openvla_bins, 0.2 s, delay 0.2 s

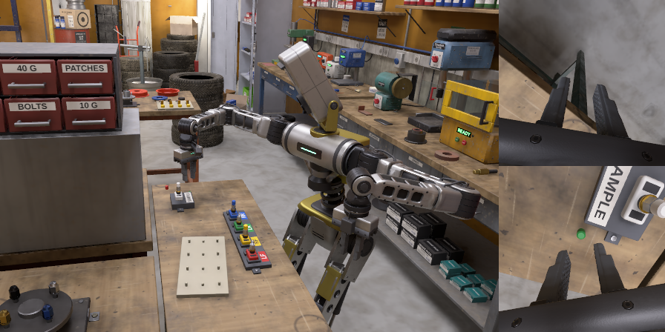R -241 43 1729, -3 93 37, -69 25 -68, 29. L 274 234 1176, -4 93 36, 73 28 -63, 29. Base. Camera 757, 4 -93 -36

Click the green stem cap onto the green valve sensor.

127 136 130 127 153 138 67 128 128 128 128 128 128 67 128 128 128
